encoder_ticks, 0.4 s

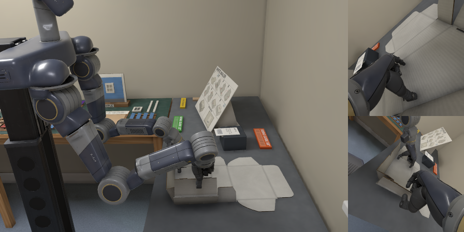R joints 19 32 -8 81 45 -110 -78, 478 -190 126, 0 0 -100, 12 99 0, 11, tips 17 28 106, 18 63 106, 6 44 74, -10 40 66, -21 39 59. L joints -8 10 -19 88 -13 -62 26, 491 56 14, 2 -1 -100, -100 6 -2, 66, tips 15 10 122, 15 -98 125, 6 -44 74, -10 -40 66, -22 -39 60. Torso joints 601. Base. Camera 353 -1031 749, 6 91 -40, 100 -9 -5
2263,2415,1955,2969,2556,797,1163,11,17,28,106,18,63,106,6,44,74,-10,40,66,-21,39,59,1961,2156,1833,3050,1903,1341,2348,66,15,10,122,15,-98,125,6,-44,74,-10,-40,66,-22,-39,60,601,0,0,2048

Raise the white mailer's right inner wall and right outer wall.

2263,2410,1952,2958,2553,810,1153,4,18,33,106,19,58,108,6,44,75,-10,40,67,-21,39,60,1959,2139,1830,3030,1887,1372,2364,51,19,8,122,17,-92,127,6,-44,75,-10,-40,66,-21,-38,59,600,0,0,2048
